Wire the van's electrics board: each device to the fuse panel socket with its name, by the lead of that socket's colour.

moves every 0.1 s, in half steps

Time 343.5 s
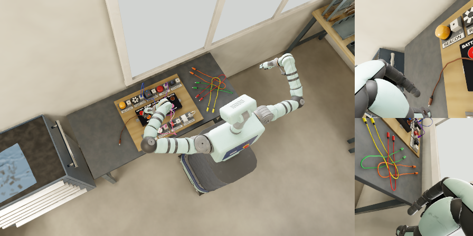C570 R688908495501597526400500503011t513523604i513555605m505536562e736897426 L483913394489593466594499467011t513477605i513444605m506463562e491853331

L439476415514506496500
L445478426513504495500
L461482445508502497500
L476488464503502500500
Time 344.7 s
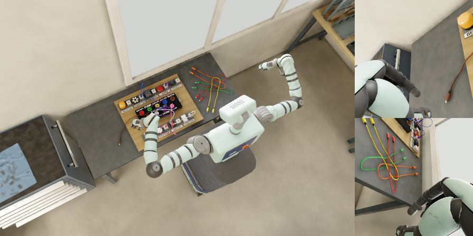C570 R685909494500597526400499503011t513523604i513555605m505536562e733897425 L467908375490596475593500463011t513477605i513444605m506463562e497860302

B500540500
B500549500
B500556500
B500561500
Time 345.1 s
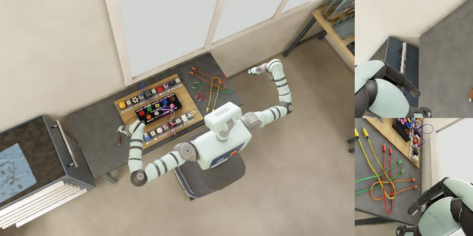C570 R663908482501597526400500503011t513523604i513555605m505536562e714897415 L445909363491596475593500463011t513477605i513444605m506463562e479860292

B500563500
B500562500
B500559500
B500554500
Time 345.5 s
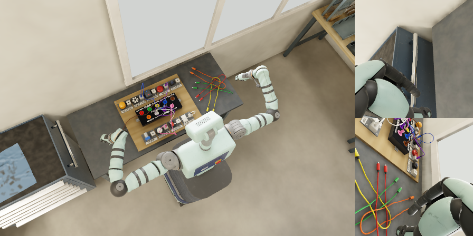C570 R642908470501597526400500503011t513523604i513555605m505536562e690897402 L423909352491597476593499463011t513477605i513444605m506463562e455860279

B500547500
B500538500
B500527500
B500515500
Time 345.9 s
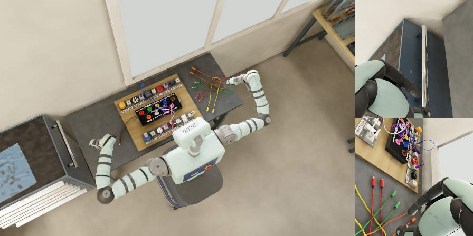C570 R626907461501596526400500503011t513523604i513555605m505536562e675897393 L408909343491597476593499463011t513477605i513444605m506463562e439860271

hold
hold
hold
hold
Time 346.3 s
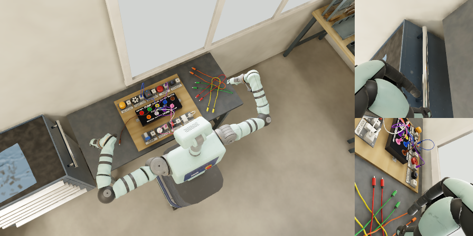C570 R627908462500597526400500503011t513523604i513555605m505536562e674897393 L408908343490596475593500463011t513477605i513444605m506463562e438860270

hold
R477498493497504500500
R457506494494508500500
R432512495489516501500
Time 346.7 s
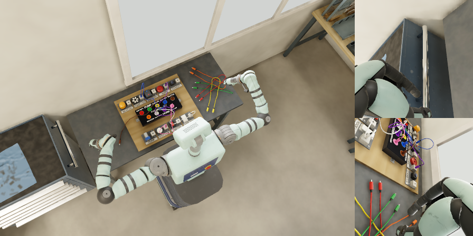C570 R619909461502597523400500508011t513523604i513555605m505536562e674896394 L407909343491597476593500463011t513477605i513444605m506463562e438860270

R412516493485522502500
R399518492483524504500
R393520490482526505500
R392520488480528507500e474454547 Le500500500
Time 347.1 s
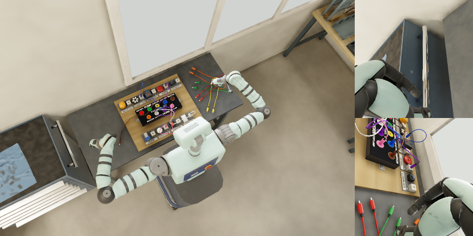C570 R597914459503600508404501527011t513523604i513555605m505537562e671888402 L408909343491596475593500463011t513477605i513444605m506463562e438860270

R393520490482528508500e466456553 Le500498500
R395520491483526509500e459476557 Le500498500
R396520492482526511500e448512563
R395520491484528512500e442546564
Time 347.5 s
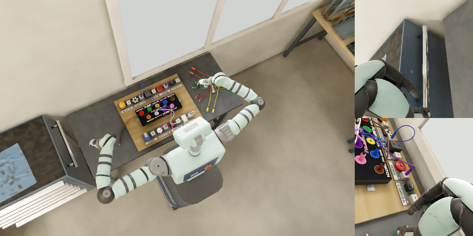C570 R573920457498600494411501546011t513523604i513555605m505537562e661883414 L407908343491597476593500463011t513477605i513444605m506463562e438859270

R393520490484528512500e432558563
R393520490484526512500e426558557
R393520490485526513500e422554551
R395524488485528513500e419554542
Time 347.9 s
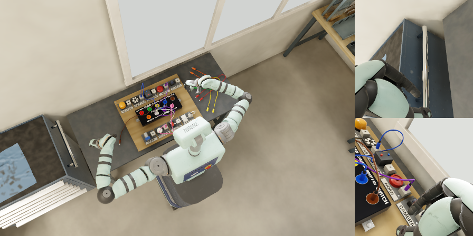C570 R549925455487598483422501563011t513523604i513555605m505537562e646895427 L407909343491596475593500463011t513477605i513444605m506463562e438859270

R399528489488528513500
R412536490491524513500
R432544492491518510500
R460540493495510506500
